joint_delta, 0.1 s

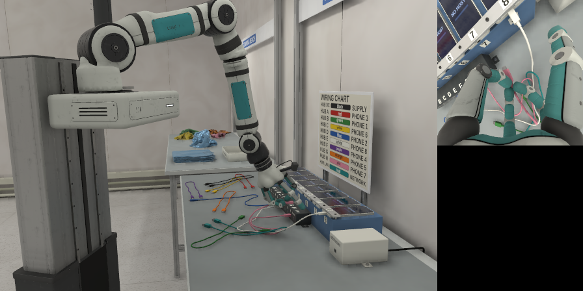R joints -52 66 101 -133 19 -19, 460 417 960, 45 18 -88, -81 -34 -48, 7, tips 0 -9 130, 94 -30 143, 9 9 132, -9 9 132, -94 -30 143. Torso joints 994. Base. Camera 586 -832 1366, -27 95 -16, 96 27 -3

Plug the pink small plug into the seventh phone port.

R500524429612473380493t500500500i500499500m497499498r503499499l500500500 B500500500
